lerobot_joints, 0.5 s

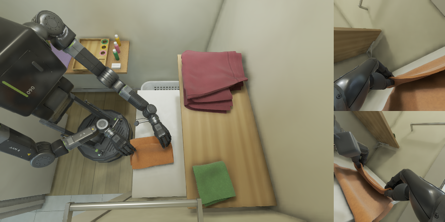R joints 17 11 -65 80 -66 -76 104, 479 -68 61, 70 -19 -69, 64 -26 73, 0, tips 15 39 126, 21 54 126, 4 50 126, -12 48 122, -28 49 109. L joints 33 1 -20 38 128 -29 -121, 635 25 61, 57 -46 -68, -53 43 -73, 0, tips 15 -39 126, 22 -52 126, 3 -51 126, -13 -47 122, -27 -49 109. Torso joints 384. Base. Camera 692 -132 987, -13 37 -92, 92 38 3
{"right_j1.pos": 17.1, "right_j2.pos": 10.8, "right_j3.pos": -64.8, "right_j4.pos": 79.9, "right_j5.pos": -65.9, "right_j6.pos": -76.2, "right_j7.pos": 104.0, "right_grip.pos": 0, "right_thumb_x.pos": 15.0, "right_thumb_y.pos": 39.5, "right_thumb_z.pos": 125.8, "right_index_x.pos": 21.5, "right_index_y.pos": 54.5, "right_index_z.pos": 126.3, "right_middle_x.pos": 3.7, "right_middle_y.pos": 49.8, "right_middle_z.pos": 126.2, "right_ring_x.pos": -12.0, "right_ring_y.pos": 47.5, "right_ring_z.pos": 122.0, "right_little_x.pos": -28.0, "right_little_y.pos": 49.2, "right_little_z.pos": 109.2, "left_j1.pos": 33.1, "left_j2.pos": 1.4, "left_j3.pos": -20.4, "left_j4.pos": 38.4, "left_j5.pos": 127.7, "left_j6.pos": -29.4, "left_j7.pos": -121.0, "left_grip.pos": 0, "left_thumb_x.pos": 15.1, "left_thumb_y.pos": -39.3, "left_thumb_z.pos": 126.0, "left_index_x.pos": 21.8, "left_index_y.pos": -51.8, "left_index_z.pos": 126.1, "left_middle_x.pos": 3.3, "left_middle_y.pos": -50.7, "left_middle_z.pos": 126.1, "left_ring_x.pos": -12.7, "left_ring_y.pos": -47.3, "left_ring_z.pos": 121.8, "left_little_x.pos": -27.3, "left_little_y.pos": -49.1, "left_little_z.pos": 109.5, "t1.pos": 384.5, "forward.pos": 0.0, "left.pos": 0.0, "turn_left.pos": 0.0}

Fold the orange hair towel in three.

{"right_j1.pos": 15.7, "right_j2.pos": 5.3, "right_j3.pos": -68.0, "right_j4.pos": 71.8, "right_j5.pos": -73.0, "right_j6.pos": -79.8, "right_j7.pos": 109.2, "right_grip.pos": 0, "right_thumb_x.pos": 16.3, "right_thumb_y.pos": 59.0, "right_thumb_z.pos": 119.1, "right_index_x.pos": 20.2, "right_index_y.pos": 43.2, "right_index_z.pos": 122.1, "right_middle_x.pos": 4.4, "right_middle_y.pos": 43.8, "right_middle_z.pos": 123.1, "right_ring_x.pos": -12.0, "right_ring_y.pos": 47.5, "right_ring_z.pos": 122.0, "right_little_x.pos": -27.9, "right_little_y.pos": 49.7, "right_little_z.pos": 109.2, "left_j1.pos": 30.2, "left_j2.pos": 2.8, "left_j3.pos": -14.8, "left_j4.pos": 36.4, "left_j5.pos": 130.2, "left_j6.pos": -38.4, "left_j7.pos": -127.7, "left_grip.pos": 0, "left_thumb_x.pos": 16.6, "left_thumb_y.pos": -59.6, "left_thumb_z.pos": 119.0, "left_index_x.pos": 20.1, "left_index_y.pos": -40.2, "left_index_z.pos": 121.9, "left_middle_x.pos": 4.5, "left_middle_y.pos": -45.6, "left_middle_z.pos": 123.6, "left_ring_x.pos": -12.7, "left_ring_y.pos": -47.2, "left_ring_z.pos": 121.8, "left_little_x.pos": -28.0, "left_little_y.pos": -49.5, "left_little_z.pos": 109.4, "t1.pos": 384.5, "forward.pos": 0.2, "left.pos": -0.1, "turn_left.pos": 0.0}
